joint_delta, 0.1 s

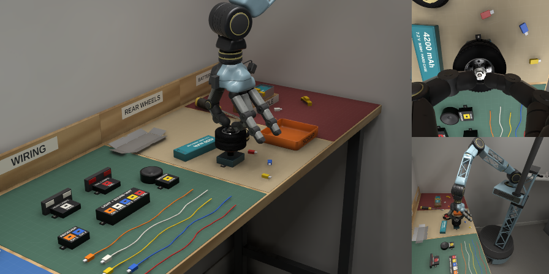R joints -36 61 51 99 -60 52 -106, 285 651 101, 0 0 -100, -76 -65 0, 9, tips 0 -17 158, 30 125 157, 0 15 160, -30 122 159. Torso joints 637. Base. Camera -1208 876 712, 92 -10 -39, -11 -99 -2

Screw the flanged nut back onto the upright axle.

R518521529500469521295501t500500500i500500500m500500500r500503497 B500500500
